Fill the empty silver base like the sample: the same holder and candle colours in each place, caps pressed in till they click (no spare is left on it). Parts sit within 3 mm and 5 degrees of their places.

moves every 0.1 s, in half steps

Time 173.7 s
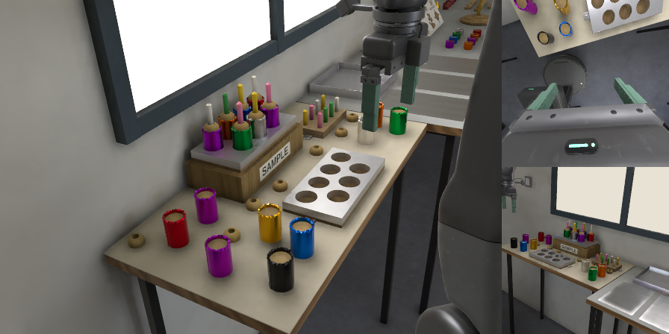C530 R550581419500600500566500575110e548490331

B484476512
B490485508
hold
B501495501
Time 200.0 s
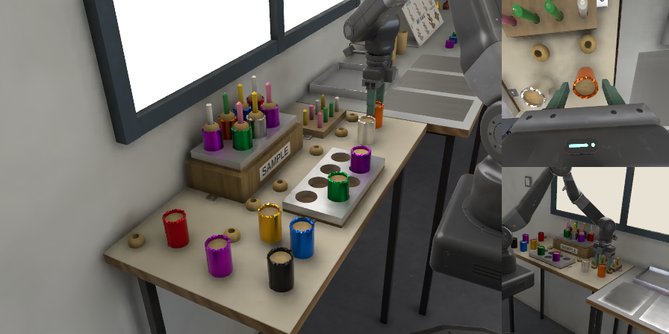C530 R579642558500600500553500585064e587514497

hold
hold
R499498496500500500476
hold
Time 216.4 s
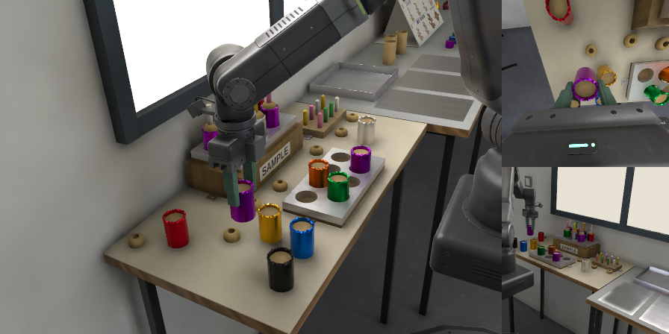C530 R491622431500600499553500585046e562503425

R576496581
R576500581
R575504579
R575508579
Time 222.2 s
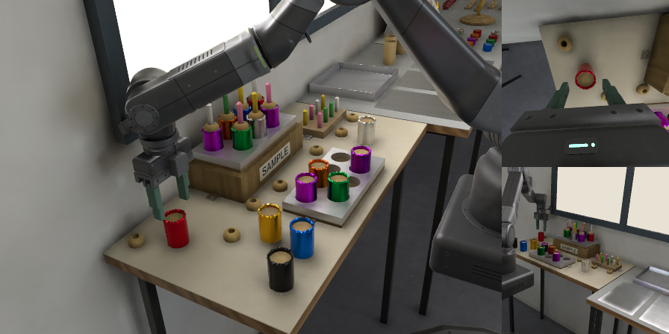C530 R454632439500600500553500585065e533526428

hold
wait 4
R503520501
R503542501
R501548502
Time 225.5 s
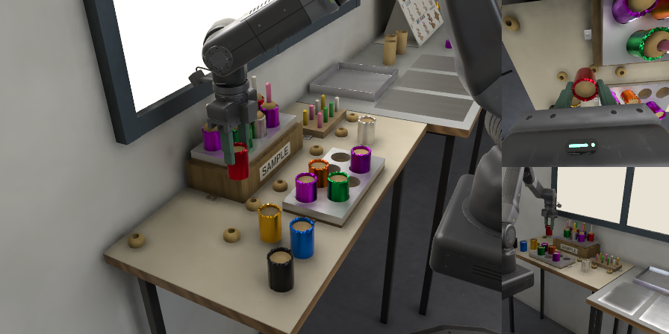C530 R489619464500600500553500585045e557505439

R594494566
R593494565
R591494565
R594494566
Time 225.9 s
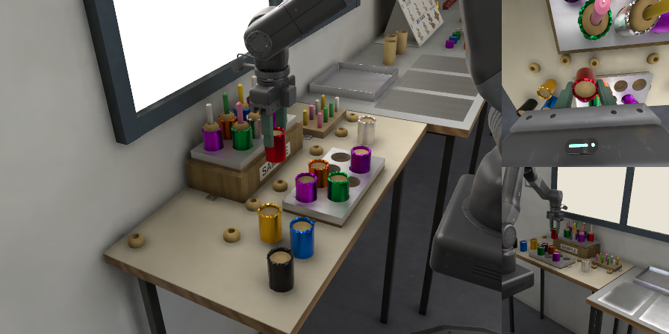C530 R509618478500600499553501585045e569500444

R594496566
R593496565
R591496565
R591500565
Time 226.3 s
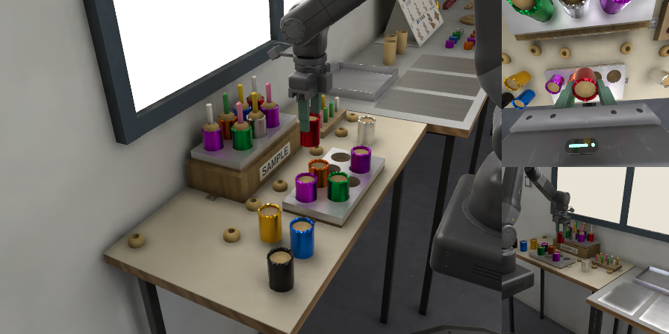C530 R529618492500600499553501585045e580496448

R589510566
R583532560
R571552551
R546558533
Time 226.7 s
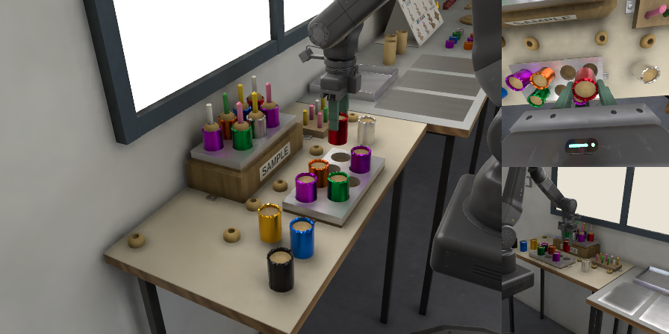C530 R546626504500600499553501585045e583496455

R522552515
R508532504
hold
hold
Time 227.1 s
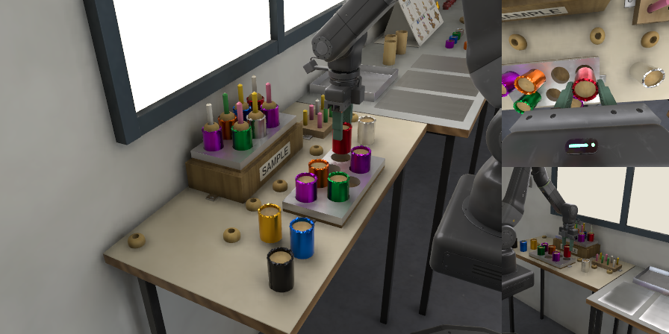C530 R547632505500600500553500585045e579499460

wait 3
R499500498
hold
R499500498
hold
hold
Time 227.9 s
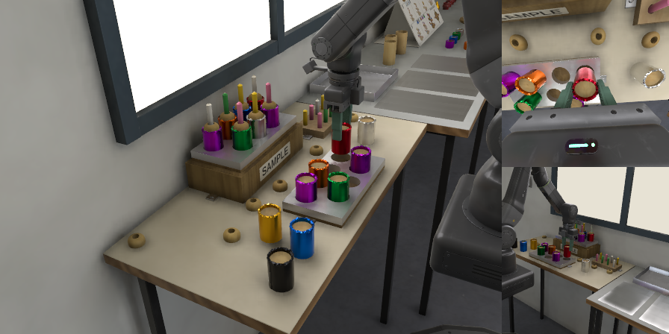C530 R547632505500600500553500585045e579499460

R501510497
R501522497
R501524497
R502520499
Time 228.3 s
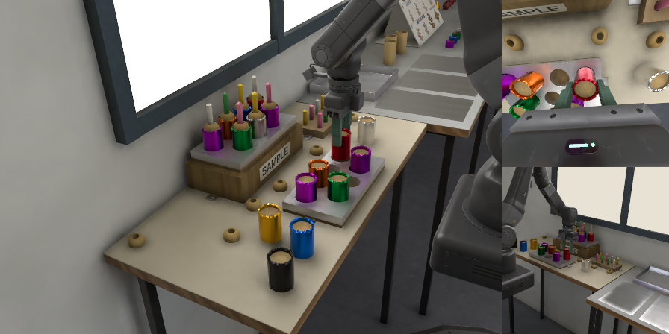C530 R547636504500600500553500585045e576500462

R502516499
R502516499
R501516497
R501516497
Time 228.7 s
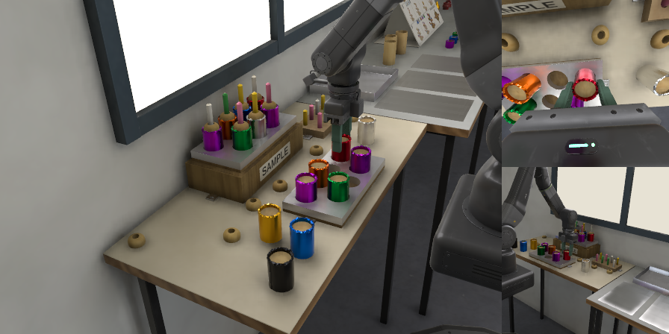C530 R547640504500600500553500585045e573502464

hold
R502502499
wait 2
R502500499500500500510
R502500499500500500508
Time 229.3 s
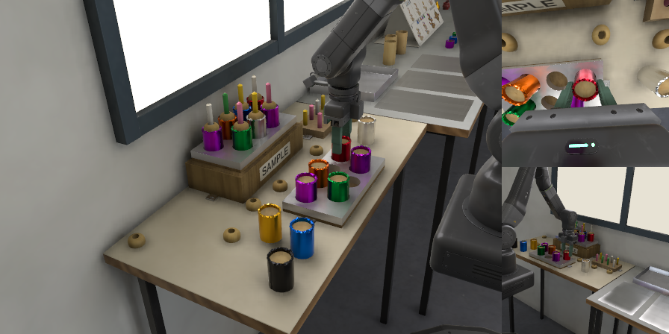C530 R547641504500600500553500585045e573503464

hold
hold
hold
hold
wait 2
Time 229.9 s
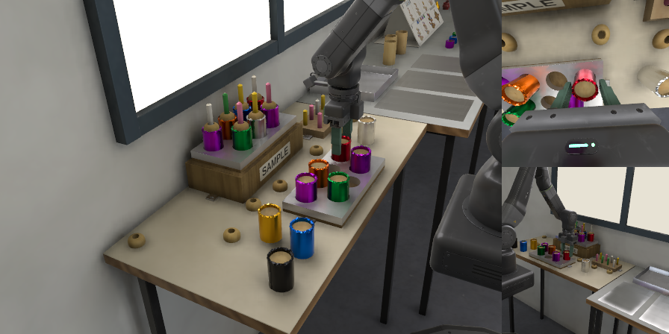C530 R547641504500600500553500585053e573503465

R499472498
R503448503500500500512
R520440527
R540448554
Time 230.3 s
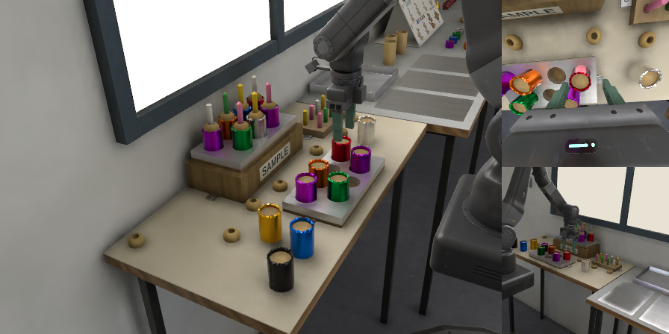C530 R550631508500600500553500585065e579499461

R554468574
R560490585
R561504589
R560510585
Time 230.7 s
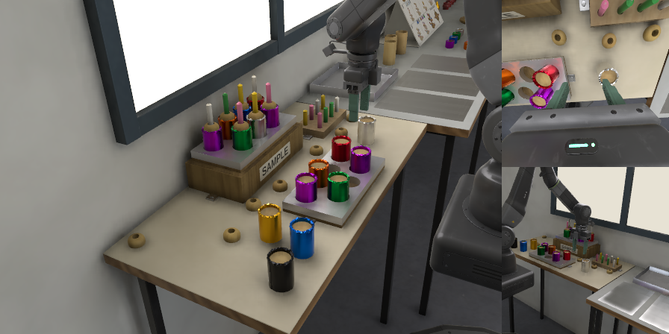C530 R562629526500600499553501585065e585500469

R549518567
R535520545
R516512522
R504504505
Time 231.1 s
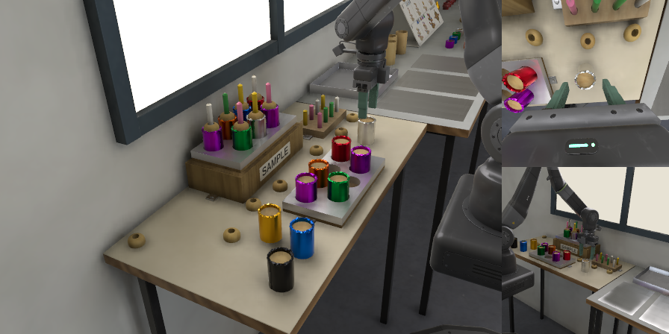C530 R569632535500600499553501585065e586503478

hold
hold
hold
hold
R501520497
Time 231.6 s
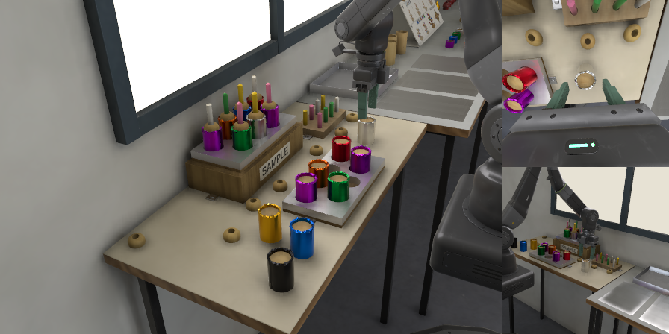C530 R568633535500600500553500585065e586503478

R501542497
R502550499
R502542499
R501524497
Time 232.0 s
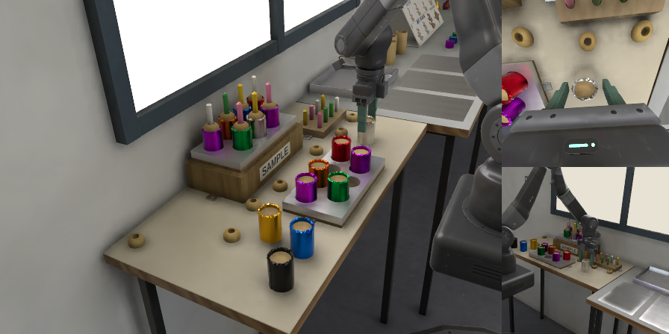C530 R569643535500600499553500585065e582507484

hold
hold
R501498497500500500476
hold
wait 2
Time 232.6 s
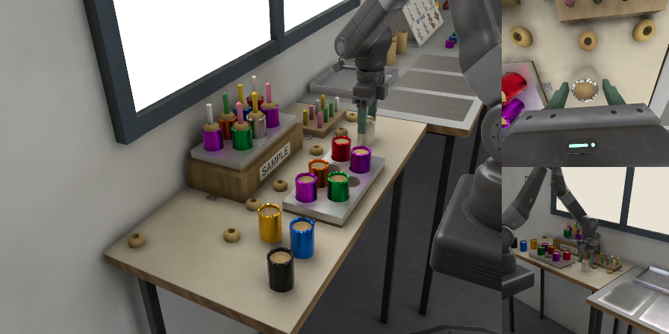C530 R569643535500600499553500585065e582508484

hold
hold
hold
hold
R501498497502500499494
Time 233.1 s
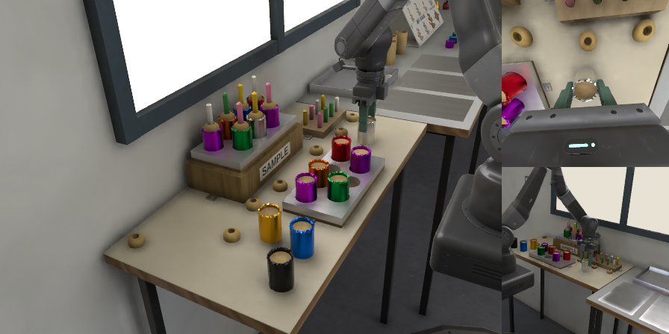C530 R569643535500600499553500585045e582508484

hold
hold
hold
R497476492
R493452481
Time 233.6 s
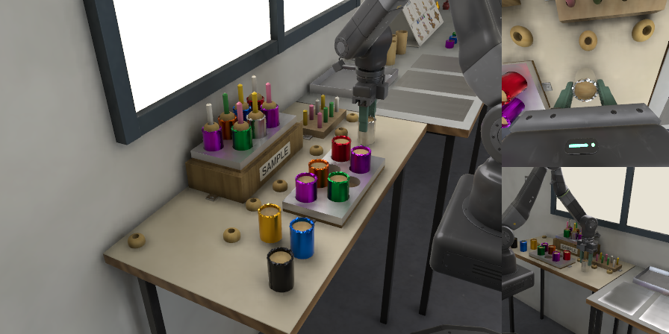C530 R568641535500600500553500585045e582507483

R486436456
R478432433
R474432420
R472436415
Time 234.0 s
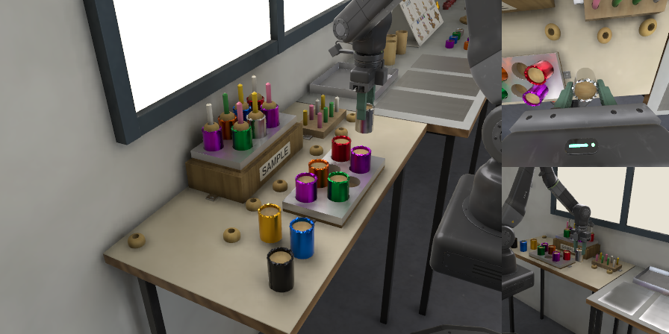C530 R564627522501600501553499585045e587498467

R469442413498500501500
R469444413
R470446411
R470448409
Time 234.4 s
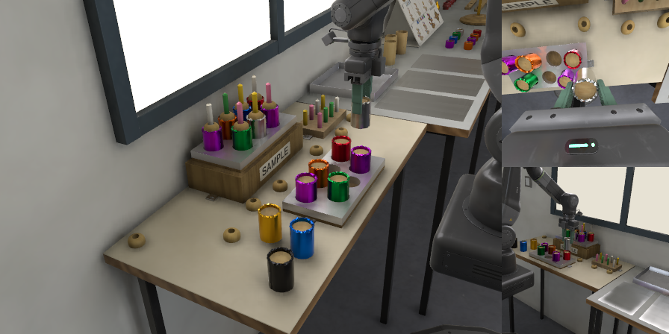C530 R557615504501600500553499585045e595492449

R467458406
R467472406
R469508411
R473546423
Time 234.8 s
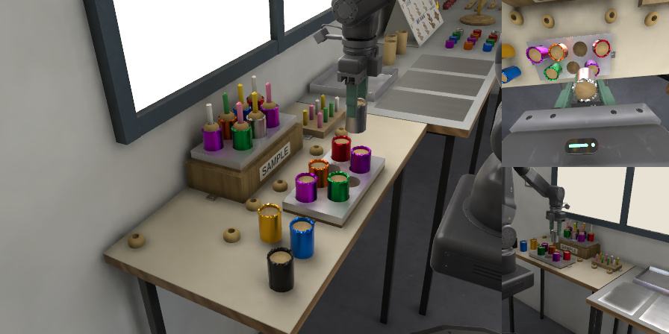C530 R550610484500600501553499585044e602490439

R481578445
R489592468
R495584485
R498562494
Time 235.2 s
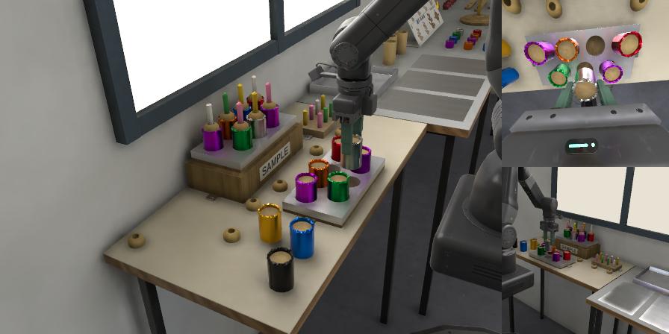C530 R547628476501600500553500585044e588493443

R499530498
R502508499
hold
hold
